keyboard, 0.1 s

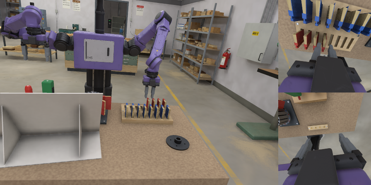R -522 226 952, 0 100 0, -98 0 -19, 94. L 102 400 1006, -1 100 1, -99 -1 -11, 27. Base. Camera 515, 4 36 93, 99 -10 0

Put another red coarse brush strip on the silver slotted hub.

L> a1 f6
